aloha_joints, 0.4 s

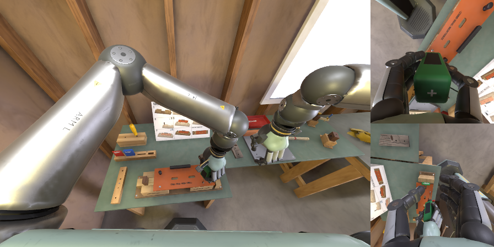R joints 135 59 -125 137 -78 18 -35, 379 -288 1209, 0 -1 -100, -96 -29 0, 30, tips 0 -25 145, 23 23 146, 0 23 146, -23 23 146. L joints 108 -12 -111 100 -68 20 57, 350 -97 1103, -8 11 -99, 81 59 0, 36, tips 0 27 144, 23 -23 147, 0 -26 147, -23 -24 146. Torso joints 922. Base. Camera 133 -2 1648, 68 1 -74, 1 -100 0
[1.879, -0.215, -1.929, 1.753, -1.179, 0.341, 0.998, 0.28, 0.000, 0.027, 0.144, 0.023, -0.023, 0.147, 0.000, -0.026, 0.147, -0.023, -0.024, 0.146, 2.357, 1.035, -2.188, 2.384, -1.365, 0.312, -0.610, 0.24, 0.000, -0.025, 0.145, 0.023, 0.023, 0.146, 0.000, 0.023, 0.146, -0.023, 0.023, 0.146, 0.922, 0.000, 0.000, 0.000]

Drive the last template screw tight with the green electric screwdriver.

[1.872, -0.218, -1.937, 1.750, -1.175, 0.334, 0.997, 0.17, 0.000, 0.000, 0.133, 0.023, -0.008, 0.142, 0.000, -0.008, 0.141, -0.023, -0.008, 0.141, 2.357, 1.035, -2.188, 2.382, -1.366, 0.313, -0.612, 0.24, 0.000, -0.025, 0.145, 0.023, 0.023, 0.146, 0.000, 0.023, 0.146, -0.023, 0.023, 0.146, 0.921, 0.000, 0.000, 0.000]
